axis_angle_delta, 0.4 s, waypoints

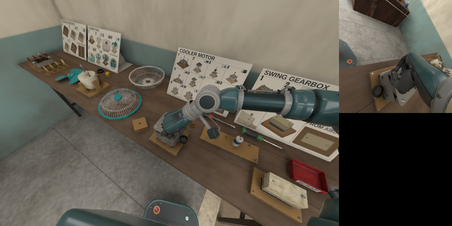R 375 52 118, 10 6 -99, -40 92 1, 0, tips 18 37 105, 18 58 108, 6 43 66, -10 40 59, -21 41 53. Base. Camera 128 12 554, 63 13 -76, 20 -98 0

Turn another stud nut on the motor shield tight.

position: 0.0 -0.2 -0.2; rotation: 0.10 0.06 -0.99 30.4; thumb: 0.1 1.1 -0.6; index: 0.3 -1.3 -0.8; middle: 0.0 0.1 -0.3; ring: 0.0 0.1 -0.2; little: 0.0 0.1 -0.2
base: 0.0 0.0 0.0
